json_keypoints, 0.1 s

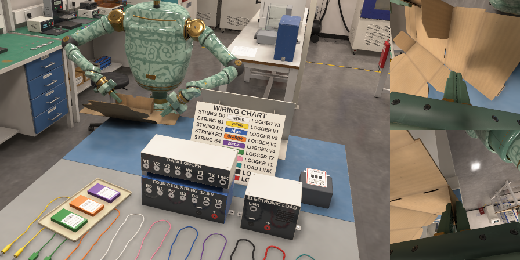R 343 -103 41, -1 75 -66, -100 -1 0, 7. L 436 188 48, 19 -69 -70, -6 71 -71, 0. Base. Camera 2103 803 893, -86 -23 -46, -28 96 5
{"right": {"points": [344.8, -193.7, 120.2, 356.8, -103.2, 41.1, 329.4, -103.6, 41.2]}, "left": {"points": [413.1, 270.1, 132.6, 435.4, 194.9, 41.2, 436.5, 180.8, 55.3]}, "base": [0.0, 0.0, 0.000]}

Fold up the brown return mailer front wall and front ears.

{"right": {"points": [344.8, -193.7, 120.0, 355.7, -103.3, 40.9, 330.5, -103.6, 41.1]}, "left": {"points": [442.6, 283.0, 123.8, 470.9, 210.2, 31.9, 472.2, 192.6, 49.6]}}
